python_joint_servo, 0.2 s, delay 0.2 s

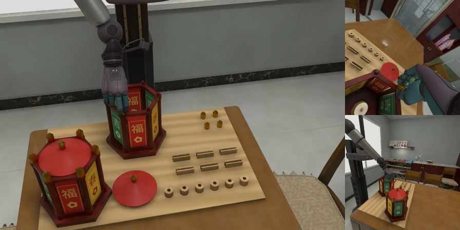R joints 56 71 44 112 29 -31 -80, 525 -100 1015, 1 -4 -100, 100 0 1, 15, tips 15 31 124, 24 60 125, 6 62 125, -10 41 61, -21 40 55. Torso joints 956. Base. Camera 1427 -115 1756, -74 15 -65, 19 98 0
arm.servo_j([0.971, 1.243, 0.770, 1.951, 0.512, -0.542, -1.398])
arm.gripper.move(0.015)
arm.move_thumb(0.015, 0.031, 0.124)
arm.move_index(0.024, 0.060, 0.125)
arm.move_middle(0.006, 0.062, 0.125)
arm.move_ring(-0.010, 0.041, 0.061)
arm.move_little(-0.021, 0.040, 0.055)
torso.move(0.956)
base.move(0.000, 0.000, 0.000)

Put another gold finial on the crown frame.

arm.servo_j([0.969, 1.251, 0.766, 1.945, 0.507, -0.540, -1.395])
arm.gripper.move(0.000)
arm.move_thumb(0.016, 0.035, 0.123)
arm.move_index(0.023, 0.058, 0.125)
arm.move_middle(0.006, 0.061, 0.125)
arm.move_ring(-0.010, 0.041, 0.060)
arm.move_little(-0.020, 0.040, 0.056)
